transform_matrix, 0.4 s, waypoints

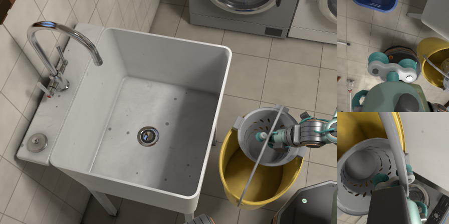R 419 -172 783, 63 -8 -77, 77 -8 64, 40. L 544 226 935, 0 0 -100, 0 -100 0, 40. Camera 507 353 1989, 19 -41 -89, -96 -26 -8
right matrix: 0.113 0.768 0.630 0.419 0.994 -0.083 -0.077 -0.172 -0.007 0.635 -0.772 0.783; gripper: 0.040
left matrix: 1.000 0.000 -0.001 0.544 0.000 -1.000 0.000 0.226 -0.001 0.000 -1.000 0.935; gripper: 0.040

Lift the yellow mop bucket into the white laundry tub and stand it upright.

right matrix: 0.114 0.768 0.630 0.419 0.994 -0.083 -0.078 -0.171 -0.008 0.634 -0.773 0.823
left matrix: 1.000 0.000 0.000 0.543 0.000 -1.000 0.000 0.226 0.000 0.000 -1.000 0.973
